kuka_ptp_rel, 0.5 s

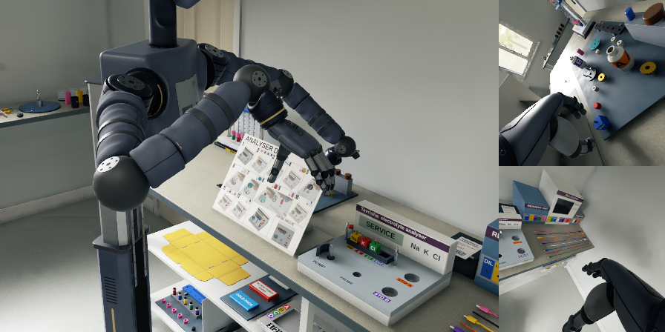R joints 68 61 -46 126 64 -95 53, 486 -255 459, 0 0 -100, 100 0 0, 96, tips 15 -12 123, 21 106 124, 4 106 125, -13 107 122, -28 104 102. L joints 59 60 -96 69 88 -94 155, 361 485 93, -15 -26 -95, 86 -50 0, 46, tips 15 -16 124, 24 -77 125, 6 -77 125, -10 -40 66, -21 -39 60. Torso joints 917. Base. Camera 692 -1199 894, -29 87 -39, 94 33 3

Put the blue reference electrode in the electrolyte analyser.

R: PTP_REL {A1 0.10, A2 -0.14, A3 -0.04, A4 0.08, A5 -0.04, A6 -0.18, A7 0.14}
L: PTP_REL {A1 -2.21, A2 -1.04, A3 0.21, A4 -3.46, A5 0.69, A6 2.13, A7 -1.40}
